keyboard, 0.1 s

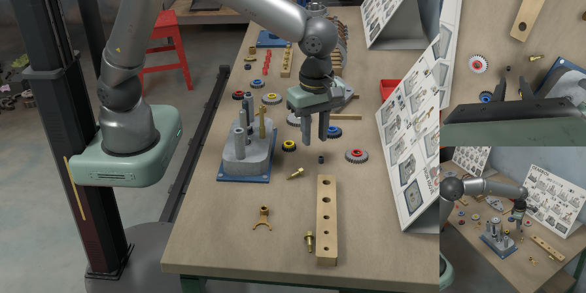R 155 576 893, -1 100 0, -94 -1 -33, 29. Camera 638, -5 55 84, 100 9 0

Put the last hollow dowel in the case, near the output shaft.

> d3 f3 s3
